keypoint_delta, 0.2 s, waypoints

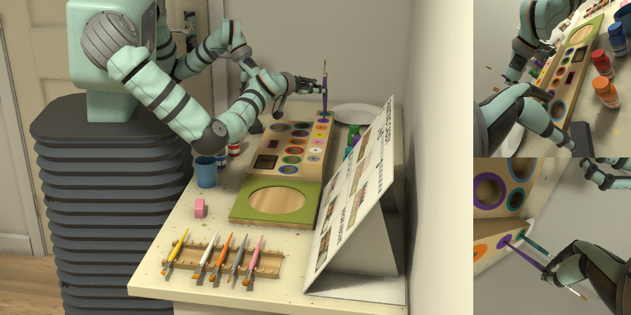R 220 615 1681, 97 25 4, -4 -2 100, 0, tips 13 31 105, 13 49 105, 6 37 56. L 27 661 1761, 0 100 0, -74 0 68, 80, tips 12 7 104, 18 -85 105, 3 -85 105. Base. Camera 780, -2 44 90, 100 3 0

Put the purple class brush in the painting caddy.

R500501500t500507498i501494498m500500501 L500500500504500497497500503t500500500i500500500m500500500 B500500500
